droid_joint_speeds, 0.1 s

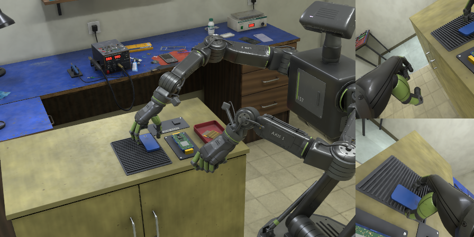R joints 106 24 -114 63 -94 53 -135, 686 -169 40, 0 1 -100, 100 -1 0, 63, tips 15 8 124, 24 86 125, 6 86 125, -10 40 66, -21 39 59. L joints 83 39 -71 96 63 -74 59, 581 126 58, -1 -22 -98, -100 1 0, 29, tips 16 -16 107, 16 -77 108, 6 -44 74, -10 -40 66, -21 -39 59. Torso joints 357. Base. Camera 1102 1204 918, -32 -81 -49, -92 39 -5

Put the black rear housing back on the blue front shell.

[-0.05, -0.01, -0.02, 0.01, -0.05, -0.05, 0.05, 0.35, 0.000, 0.000, 0.000, 0.000, 0.000, 0.000, 0.000, 0.000, 0.000, 0.000, 0.000, 0.000, 0.000, 0.000, 0.000, 0.00, 0.00, 0.00, 0.00, 0.00, 0.00, 0.00, 0.69, 0.000, 0.000, 0.000, 0.000, 0.000, 0.000, 0.000, 0.000, 0.000, 0.000, 0.000, 0.000, 0.000, 0.000, 0.000, 0.000, 0.000, 0.000, 0.00]
